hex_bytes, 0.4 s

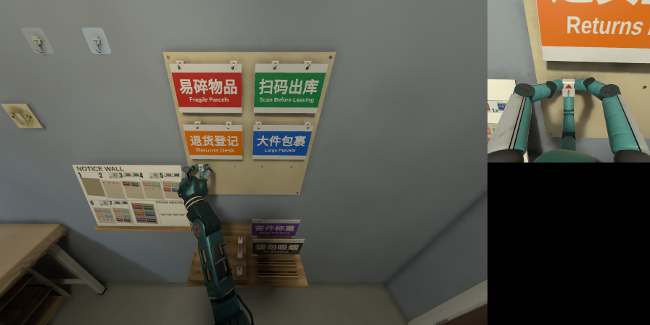R -170 377 529, 0 -4 100, 88 48 2, 20, tips 0 -18 151, 16 9 152, -16 9 151. Base. Head 86 33. Camera 734, 0 55 84, 100 0 0

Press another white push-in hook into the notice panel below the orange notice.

7FF7FF7C5800800800FFF8006E28BC94B8BF9396CB8B7924800800800800800
